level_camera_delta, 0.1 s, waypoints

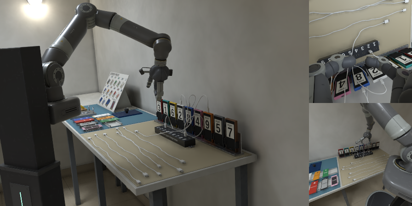R -9 307 1692, -15 96 23, -13 -25 96, 18, tips 0 -22 158, 30 125 157, 0 20 160, -30 123 159. Base. Camera 537, -1 19 98, 100 7 0

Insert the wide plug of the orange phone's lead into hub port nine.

R458527549507528522500t500500501i500500500m500500500r500502498 B500500500
